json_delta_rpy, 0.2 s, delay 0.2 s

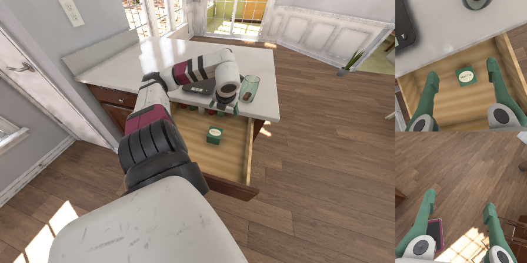R 299 -298 1187, 63 -26 -73, -34 -94 5, 100. L 389 412 955, 33 33 -89, 61 -79 -7, 100. Camera 85 68 1333, 29 57 -77, 89 -46 0

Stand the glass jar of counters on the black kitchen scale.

{"left": {"position": {"x": 30.1, "y": 7.4, "z": 30.9}, "rotation": {"roll": -0.9, "pitch": -0.7, "yaw": -4.6}}}
